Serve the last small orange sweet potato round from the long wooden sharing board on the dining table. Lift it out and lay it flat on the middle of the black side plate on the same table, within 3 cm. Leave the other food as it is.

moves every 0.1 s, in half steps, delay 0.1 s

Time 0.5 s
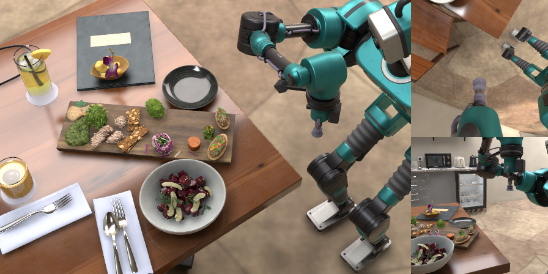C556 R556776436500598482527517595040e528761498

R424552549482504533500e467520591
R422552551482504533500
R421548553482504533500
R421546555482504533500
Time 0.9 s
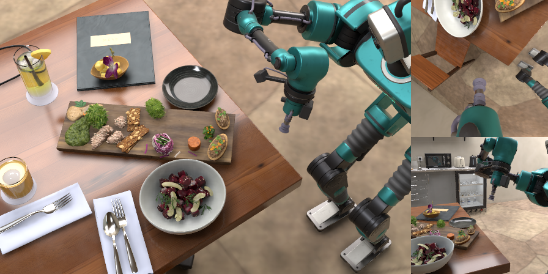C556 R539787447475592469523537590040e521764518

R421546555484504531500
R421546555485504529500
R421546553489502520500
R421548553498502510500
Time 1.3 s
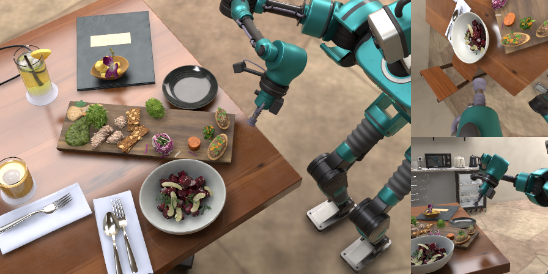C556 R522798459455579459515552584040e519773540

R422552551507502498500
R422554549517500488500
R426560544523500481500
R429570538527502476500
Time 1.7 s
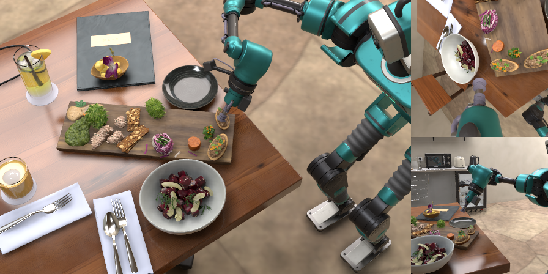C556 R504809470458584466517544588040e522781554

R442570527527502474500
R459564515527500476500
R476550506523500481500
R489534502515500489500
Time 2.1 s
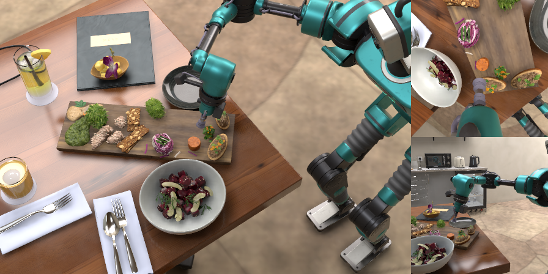C556 R493824475475596484524522595040e521786551

R496518499507500496500
R498506500
hold
R500500500
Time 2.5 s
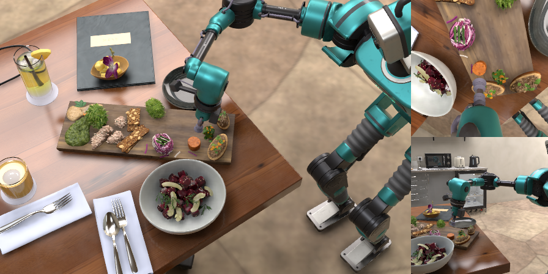C556 R492828475478597489524516596040e519787548

R500500500500500500460
R495514497504500491500
R485538492510500476500
R484550490513500470500
R489548493512500474500
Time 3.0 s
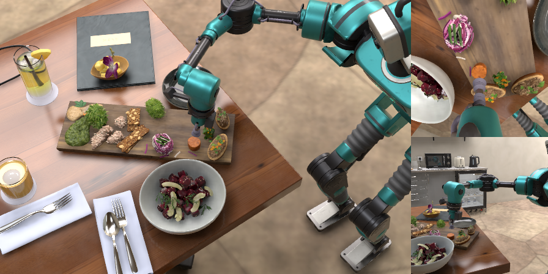C556 R489833474490599494526508596000e519789544

R495538497508500483500
R498528500
R500516500
hold
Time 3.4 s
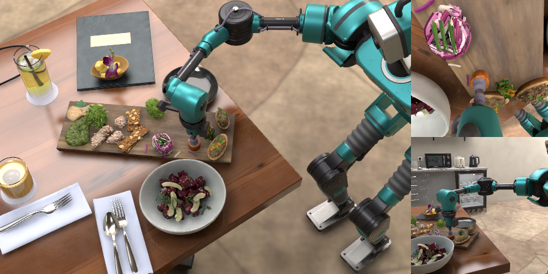C556 R488840473500600499526500596000e518793537

R500494500
R500476500
R500448500500500500500
R500428500
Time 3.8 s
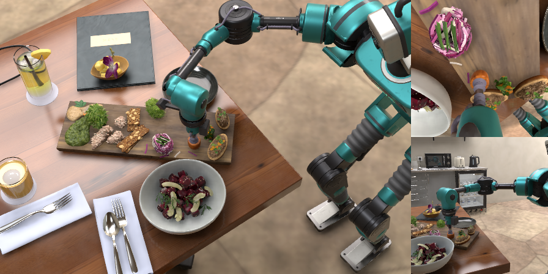C556 R488837473500600499526501596000e518792537

R500442500
R500474500
hold
R500500500
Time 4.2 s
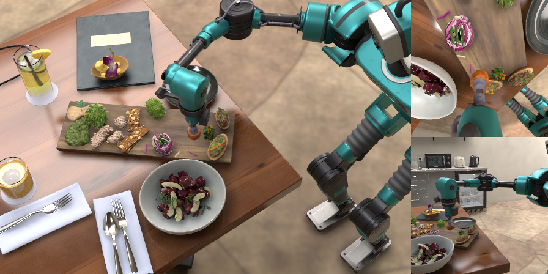C556 R488827473500600500526500596000e517787537

hold
R500498516
R498496543e506490536
R496492567
R494492583
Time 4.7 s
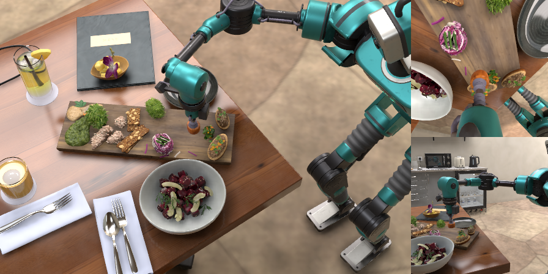C556 R488826480500600500526500596000e518786541

R494492591
R494496593
R494502593
R494506593
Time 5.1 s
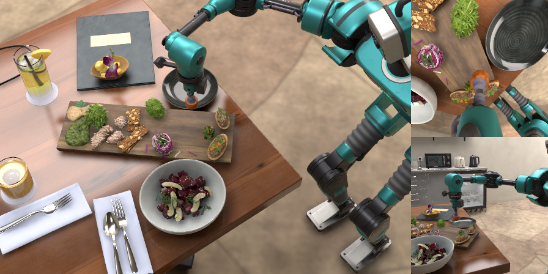C556 R487825500500600499526501596000e523786557

R495518589
R496532585
R495546571502500500500
R496558550
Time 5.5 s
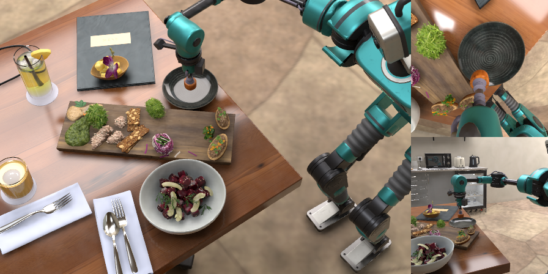C556 R485830519500600500526500596000e531788571

R499556531
R500546516
R499534506
R500524502
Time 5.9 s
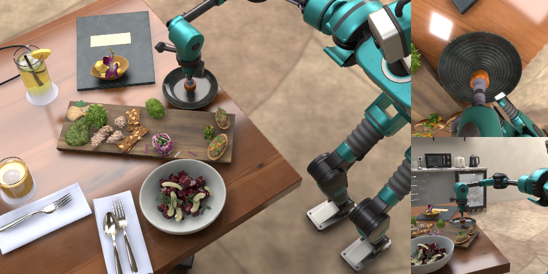C556 R485842525500600500526500596000e534790575

R500512500
R500504500
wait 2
R500502500500500500530
hold
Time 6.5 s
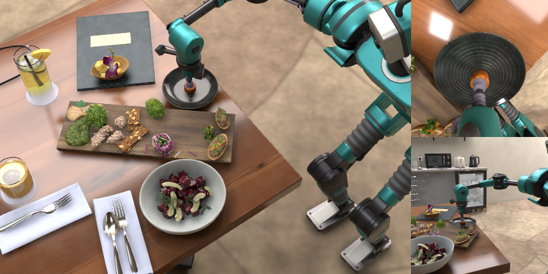C556 R485844526500600500526500596000e534791575

hold
hold
hold
hold
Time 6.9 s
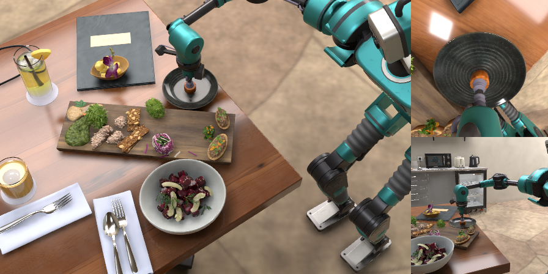C556 R485844526500600500526500596040e534791575

R500496500
R500486500
R500472498499500504500
R504456499500500518500
R506444499501500531500
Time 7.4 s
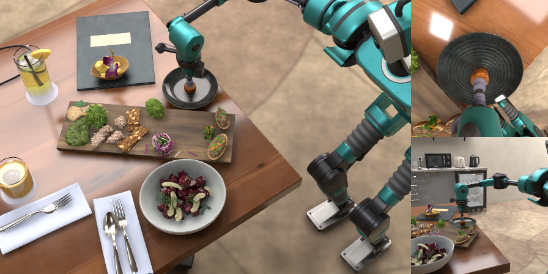C556 R485841525499600500526500596040e534790576

R510440500499500537500
R512442501499500537500
R514442501499500537500
R515442499499500537500
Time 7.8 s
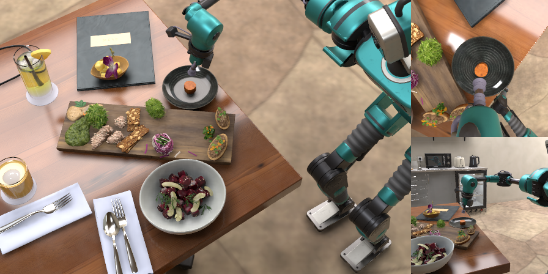C556 R487828526472596500525508596040e541787583

R516444500499500537500
R516442500499500539500
R514442501499500537500
R510444500499500537500
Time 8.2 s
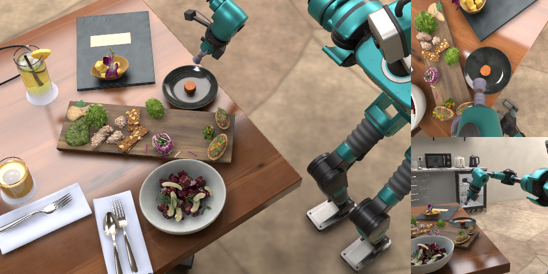C556 R491815526446584499522516596040e547785588

R506454499499500537500e517504514
R504466499500500533500e514506512
R502480500501500521500e507504506
R500494500
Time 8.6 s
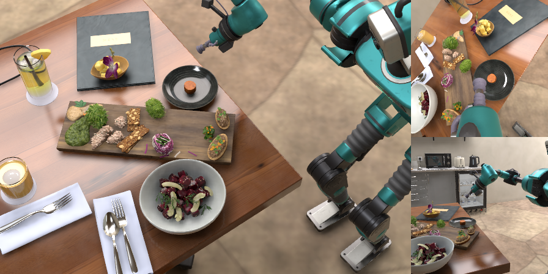C556 R493805526425566498517521596040e552786591

hold
hold
hold
hold
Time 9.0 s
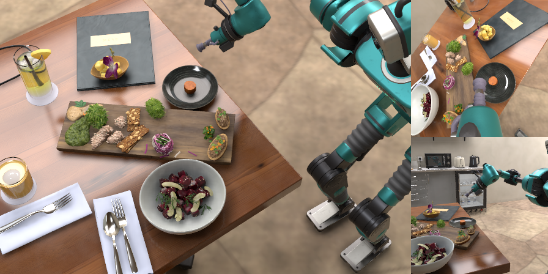C556 R493804526423564499516522596040e552786591

hold
hold
hold
hold
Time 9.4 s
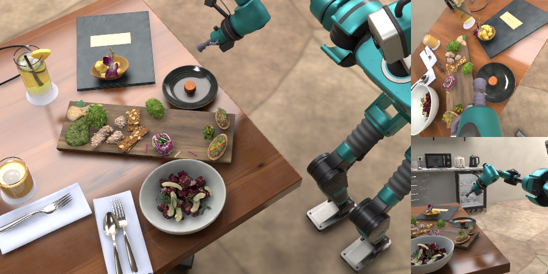C556 R493804526423564499516522596040e552786591

hold
hold
hold
hold
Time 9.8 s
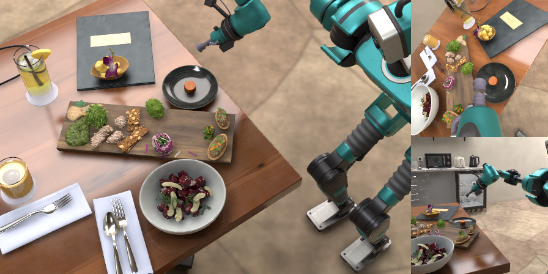C556 R493804526423564499516522596040e552786591

done
